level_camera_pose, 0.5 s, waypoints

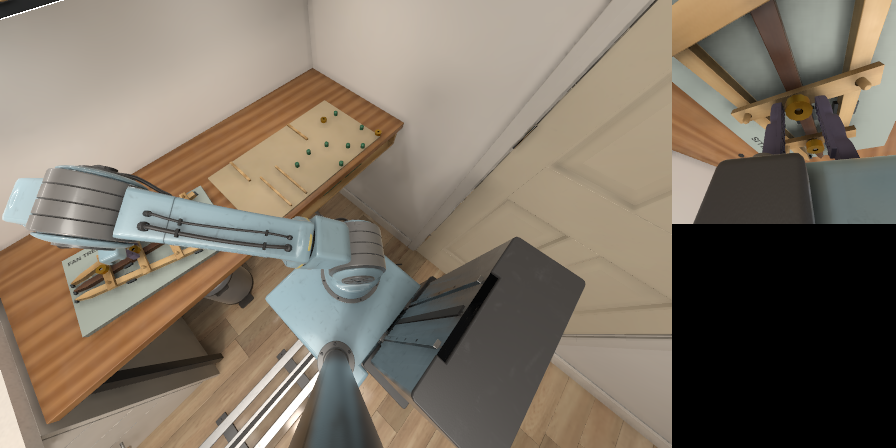R -592 610 229, -1 100 0, 49 0 -87, 31. Base. Camera 1546, 0 90 44, 100 0 0
R352653307499600500549500413031 B500500500

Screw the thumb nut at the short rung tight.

R350653304500600499599500512031
